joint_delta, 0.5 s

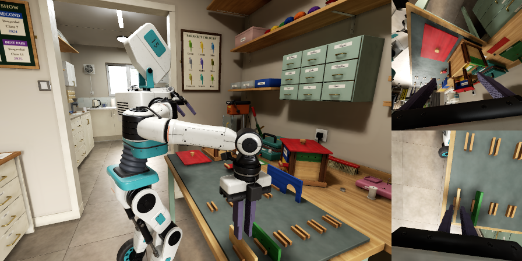R joints 93 140 -98 90 -92 84 -119, 2 -697 868, 0 0 -100, 94 -35 0, 22. L joints 126 60 -118 104 141 -54 -47, 479 137 1095, 17 -71 -68, 97 23 0, 128. Torso joints 347. Base. Camera -370 -931 1240, 64 74 -20, 76 -65 0

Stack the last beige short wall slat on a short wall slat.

R536494428483475450497500 L501500500499501499500500 B500500500
